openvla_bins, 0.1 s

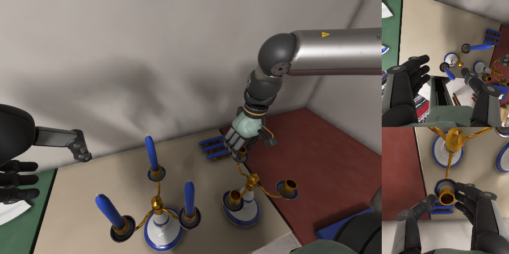R 166 72 540, -2 76 65, -92 24 -31, 38, tips 0 -29 145, 23 27 146, 0 27 147, -23 27 146. L -214 63 260, 1 48 88, 89 -40 21, 64, tips 0 42 145, 23 -40 147, 0 -40 147, -23 -40 147. Base. Camera 620, 0 -75 -66

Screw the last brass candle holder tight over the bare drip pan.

127 129 128 129 97 99 77 128 128 128 128 128 128 128 128 128 128 128 128 128 128 128 128 128 128 130 128 128 128 128 128 128 128 128 128 128 128 128 128 128 128
